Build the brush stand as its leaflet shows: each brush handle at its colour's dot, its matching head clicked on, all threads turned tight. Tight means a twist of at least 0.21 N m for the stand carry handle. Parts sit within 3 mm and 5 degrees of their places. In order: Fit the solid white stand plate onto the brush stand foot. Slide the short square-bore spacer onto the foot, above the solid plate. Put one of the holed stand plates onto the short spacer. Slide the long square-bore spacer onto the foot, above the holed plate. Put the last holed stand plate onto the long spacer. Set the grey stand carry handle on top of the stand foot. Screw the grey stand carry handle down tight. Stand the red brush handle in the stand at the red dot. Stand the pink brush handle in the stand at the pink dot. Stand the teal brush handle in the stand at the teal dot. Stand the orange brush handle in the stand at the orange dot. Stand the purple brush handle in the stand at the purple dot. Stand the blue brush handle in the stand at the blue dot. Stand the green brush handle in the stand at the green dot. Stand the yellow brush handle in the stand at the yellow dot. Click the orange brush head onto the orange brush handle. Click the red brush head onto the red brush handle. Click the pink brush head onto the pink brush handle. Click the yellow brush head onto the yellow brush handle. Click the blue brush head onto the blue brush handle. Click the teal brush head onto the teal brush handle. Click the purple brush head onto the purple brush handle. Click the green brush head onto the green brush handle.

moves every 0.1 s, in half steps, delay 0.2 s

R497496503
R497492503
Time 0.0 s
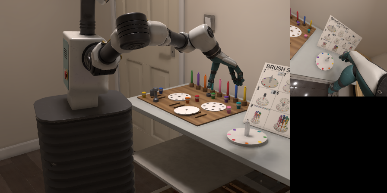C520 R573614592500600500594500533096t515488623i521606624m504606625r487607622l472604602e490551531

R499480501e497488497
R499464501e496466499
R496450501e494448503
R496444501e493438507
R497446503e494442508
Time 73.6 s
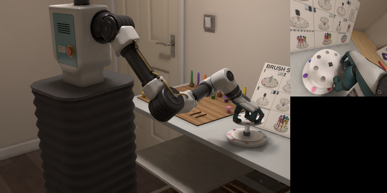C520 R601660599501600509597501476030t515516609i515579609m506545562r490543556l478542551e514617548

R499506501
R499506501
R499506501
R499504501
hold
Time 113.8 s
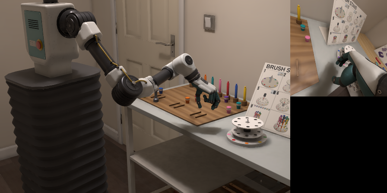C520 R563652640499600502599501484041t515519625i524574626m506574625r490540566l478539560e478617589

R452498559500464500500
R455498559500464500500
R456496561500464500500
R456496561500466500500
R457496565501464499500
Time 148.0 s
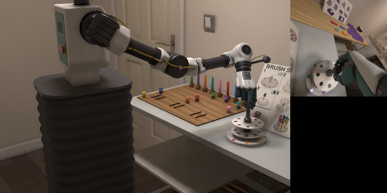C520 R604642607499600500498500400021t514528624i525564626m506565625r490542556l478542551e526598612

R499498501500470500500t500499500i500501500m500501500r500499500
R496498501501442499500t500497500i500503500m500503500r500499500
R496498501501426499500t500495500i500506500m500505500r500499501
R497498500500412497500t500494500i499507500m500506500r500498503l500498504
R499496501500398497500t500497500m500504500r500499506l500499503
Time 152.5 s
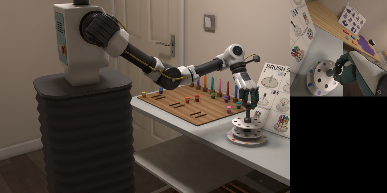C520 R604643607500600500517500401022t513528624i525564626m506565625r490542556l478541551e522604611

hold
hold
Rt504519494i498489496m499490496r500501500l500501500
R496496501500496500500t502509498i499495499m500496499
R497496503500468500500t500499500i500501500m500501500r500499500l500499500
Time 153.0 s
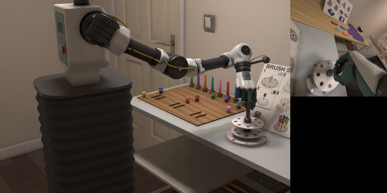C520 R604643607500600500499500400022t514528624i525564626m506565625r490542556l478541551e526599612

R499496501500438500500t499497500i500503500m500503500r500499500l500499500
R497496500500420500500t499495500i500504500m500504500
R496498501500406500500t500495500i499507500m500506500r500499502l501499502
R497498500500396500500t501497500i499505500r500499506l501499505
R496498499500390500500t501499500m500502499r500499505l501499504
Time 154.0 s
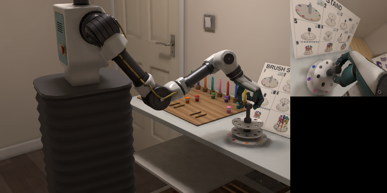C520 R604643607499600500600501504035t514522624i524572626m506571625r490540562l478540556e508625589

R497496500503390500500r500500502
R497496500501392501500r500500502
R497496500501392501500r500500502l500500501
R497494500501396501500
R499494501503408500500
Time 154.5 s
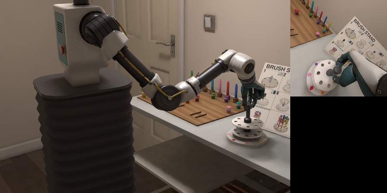C520 R604643607500600499548501587034t514522624i524571626m506571625r490540565l479539559e519616573

R499494501501420501500
R496494501501434501500
R496494501500462500500
R494496500500488500500
hold
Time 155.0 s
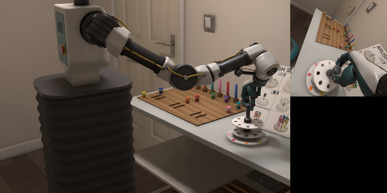C520 R604643607499600500484500599034t514522624i524571626m506571625r490540566l478539559e533600580

hold
Rt501505500i500494500m500495500
R499496501
Ri500494500m500495500
R496496501500504500500t500504501i500496500m500495500
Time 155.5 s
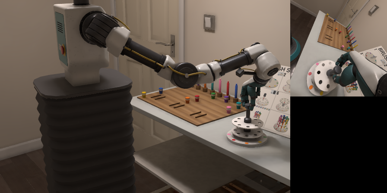C520 R604643607499600500484500599027t515525624i524567626m506568626r490540566l478539559e533600580

R497496500499532499500t500499500i500499499m500494499
R497496500499560499500t500501499i499497499m500499499
R496496499500576500500t501509497i499493498m500496498r500500499
R496498499500590500500t502518495i498490498m500493497r500500497l501500498
R497498500500600500500t503522494i498488497m499489496
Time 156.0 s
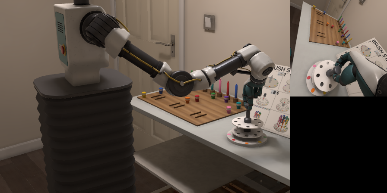C520 R604643607499600500522500598024t515526624i524565625m506565625r490540566l478539559e525610574

R496496501500606500500i498488496r500500497l501501497
R497498500500610500500r500500497
R499498501500608500500l500500498
R499498501497610500500i498488496r500500497l500500498
R497498500497610500500
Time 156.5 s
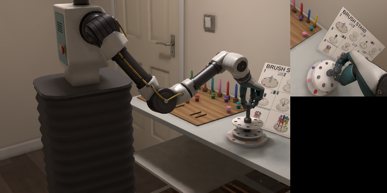C520 R604643607499600501593500536022t515528624i524564625m505565625r490540561l479540556e510624581

R497498500499612501500r500501497l500501498
R497498500497610503500
R496498501497610503500r500501497l500501498
R496498501499610501500
R496498501497606500500
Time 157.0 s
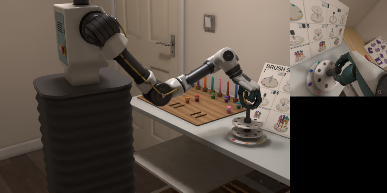C520 R604643607499600501578501437022t515528624i524564625m505564625r490541558l478541553e511620603

R496496501497596500500r500501499l500501499
R499496501499584501500
R497496500500570500500
R496496501500540500500
hold
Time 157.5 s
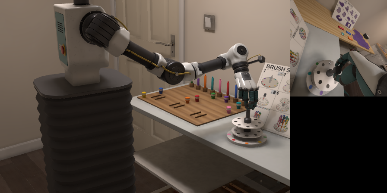C520 R604643607500600500504500400022t514528624i524564625m505565625r490542556l478542551e525600612

hold
Rt503518495i498489497m500491496r499501500
R496496501500494500500t501508498i499495499m500496498
R496498501501468499500t500499500i500501500m500501500r500499500
R496496501501440499500t500497500i500502500m500503500r501499500
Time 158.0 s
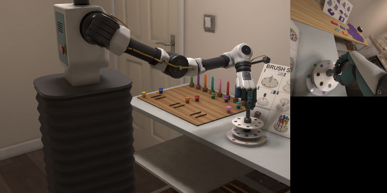C520 R604643607499600500500500400022t515527624i524565626m505565625r490543556l478542551e526599612

R496496501501424499500t499496500i500504500m500504500
R499498501500408497500t499495500i500506499m500506500r500499502l500499501
R499498499500396497500t500497500r500499506l501498504
R496496499499390499500i500503500m501502500l501497504
R497494500499390499500i499500500l500499504
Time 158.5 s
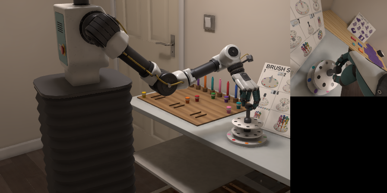C520 R604643608500600501569501428034t514522624i524571625m505571625r491541558l478541552e512618605

R497496500499390499500r499500502l500500503
R497496500500392500500i500499500r499500502l500500503
R499496501500390500500
R499496501501390499500r500500502
R497496500501390499500r500500502l500500501
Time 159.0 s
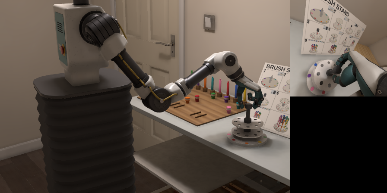C520 R604643607500600500597500522035t515522624i524571625m506572625r490541564l478540558e509625585

R497496500501390501500
R497496500501392501500
R500494500501394501500l501499501
R497494500500406500500
R497494500500416500500
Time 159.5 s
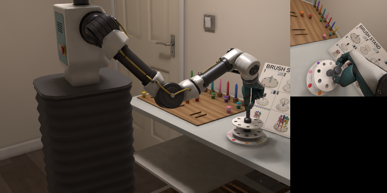C520 R604643607500600500532500595035t515522624i524571625m506572625r490541566l478539559e522613573

R496494501500430500500
R496492501500460500500
R496496499500488500500
hold
R497496500
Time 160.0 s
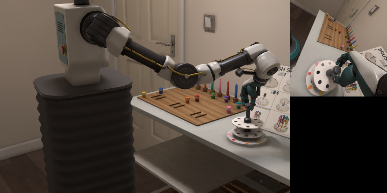C520 R604643607500600500483500599035t515522624i524571625m506572625r490540566l479539560e532600580

Rt500504500i500495500m500495500
hold
Rt500504500i500495500m500495500
Rt500503500i500495500m500495500
R496496501500510500500t500503500i500495500m500495500
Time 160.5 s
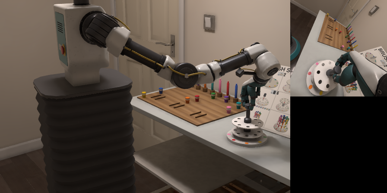C520 R604643607500600500483500599026t515525624i524567625m506567626r490540566l479539560e532600580

R497496500500540500500t500501500i499499500m500499499
R496496499500566500500t501510498i499496499m500496498r500500499l500501499
R496496499500580500500t502518495i498493497m499493496r500500497l501500497
R497498500500592500500t503521494i498490497m499490496
R496498501500602500500t503519494r500500497l501500497
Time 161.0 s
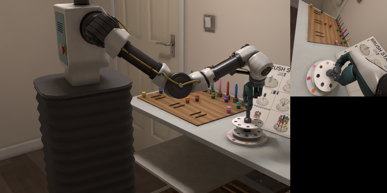C520 R604643607500600500526500597023t514527624i524565626m506566625r490540565l479539558e524612573

R497496503500608500500t503520494i498488496m500488496r500500497l501500497
R497496503500610500500
R499496501500610500500r500500497l500500498
R497498500500612500500
R496498501499612501500r500501497l500500498
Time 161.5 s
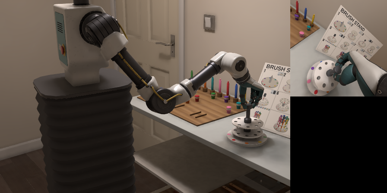C520 R604643607500600501595500530022t515528624i523565625m506565625r490540560l479539554e509625582

R497498503499610501500
R497498503499610501500
R496498501499610501500i499489497r500501498l500501499
R497498503499610501500
R497496503500608503500
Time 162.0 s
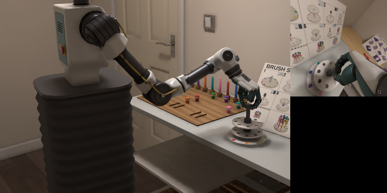C520 R604643607501600501575500434022t515528624i524565625m506564625r490541557l479539552e511620603

R497496503500596503500r499501499l500501499
R499498501500584503500
R496496501499560501500
R496496501500528500500
hold
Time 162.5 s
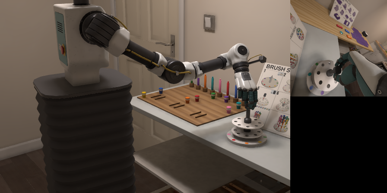C520 R604643607500600500502500400022t514528624i524564625m506564625r490542556l478541551e525600612

hold
Rt503519494m499490496r500501500l500501500
Rt501509498i499495499m500495498
R496496501500496500500t500499500i500501500m501500500r500499500l500499500
R497496503500468500500t500498500i500502500m500502500r500499500l500499500
R499498501500436500500t500496500i500504500m500504500
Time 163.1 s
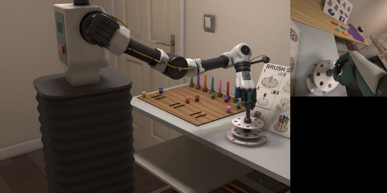C520 R604643607500600500500500400023t515527624i525565626m506565626r490543556l478542551e525600612

R497498500500416500500t500495500i500506500m500506500r500499502l501500501
R496496501500404500500t500496500i499505500m500506500r500499503l501499503
R497496500500396500500t500499500i499503500m500503500r500499508l501498506
R497496500499392499500l501499505
R497496500499390499500m500499500
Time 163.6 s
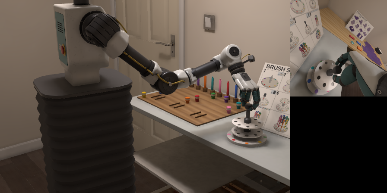C520 R604643608499600501564501423035t515522624i524572626m506572626r490541558l478540553e512618604

R497496500500390500500r500500502l501500502
R497496500501390499500r500500502l500500502
R497496500501390499500
R499496501500390500500
R499496501501390501500l501500501
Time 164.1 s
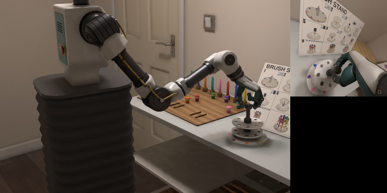C520 R603643607500600500599500516034t515522624i524572626m506572626r490540565l479539558e509625583

R497496500501390501500
R499496499501394501500
R497494500501398501500
R499494501501408501500
R499494501501420501500
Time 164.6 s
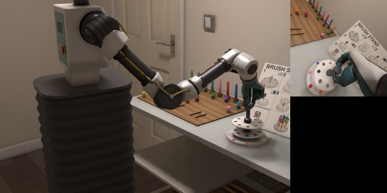C520 R604643607500600499538501592034t515522624i524572626m506571626r490540566l479539559e523612573

R496494501501436501500
R496494501501464499500
hold
R496496499
hold
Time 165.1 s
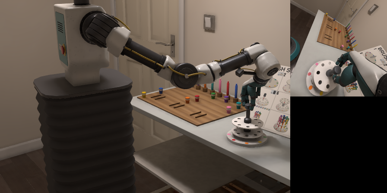C520 R604643608500600500484500599034t515522624i524572626m506571626r490540566l479539559e532600580

hold
Rt500503501i500496500m500496500
Rt500504501i500494500m500494500
Rt500505500i500494500m500494500
R496496501500506500500t500507500i500494500m500494500
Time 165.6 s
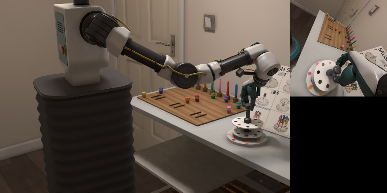C520 R604643607500600500484500599029t515524625i524569626m506568626r490540566l479539559e533600580

R497496500499532501500t500502500i500496500m500494500
R497496500500562500500t501507498i500497499m500497498
R496498499500580500500t502515496i499494498m499494497r500500498l500500498
R496498499500592500500t503523492i498491496m499491495r500500497
R496496501500602500500t504522493i498489497m499489496l501500497
